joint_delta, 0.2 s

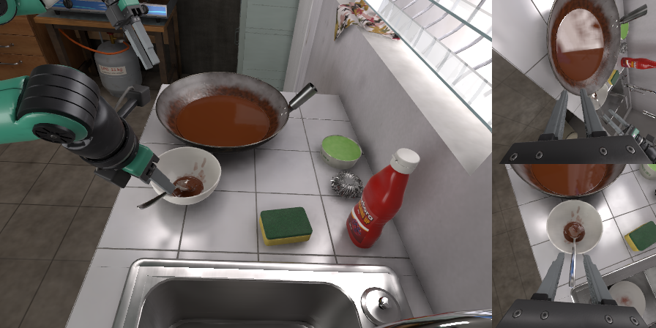R joints 6 -2 107 -157 94 -64, 306 -135 117, 20 37 -91, 88 -47 0, 38. L joints 42 -16 127 -141 103 25, 242 214 173, 44 -43 -79, 66 -43 61, 24. Torso joints 559. Base. Camera 416 -484 513, 9 71 -70, 100 -5 7

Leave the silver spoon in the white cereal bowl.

R500517587507596541521 B500500500
